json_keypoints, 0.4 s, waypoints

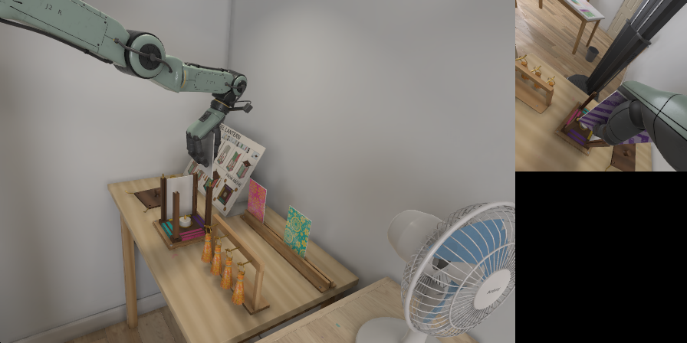R 374 534 259, 10 8 -99, -69 -71 -13, 0, tips 20 45 148, 27 64 150, 6 63 150, -16 61 145. Base. Camera 672 -430 660, -12 91 -39, 98 18 10
{"arm": {"points": [362.1, 523.6, 378.3, 380.8, 540.8, 260.6, 367.0, 526.5, 258.0], "thumb": [20.0, 44.8, 148.2], "index": [27.2, 63.9, 149.8], "middle": [5.5, 62.8, 149.8], "ring": [-16.1, 60.7, 145.2]}, "base": [0.0, 0.0, 0.000]}

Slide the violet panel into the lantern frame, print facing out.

{"arm": {"points": [357.6, 522.2, 375.5, 373.6, 539.2, 257.4, 360.2, 524.5, 255.1], "thumb": [20.1, 51.3, 146.2], "index": [26.9, 61.3, 148.6], "middle": [5.7, 60.5, 148.7], "ring": [-16.2, 60.5, 145.3]}}
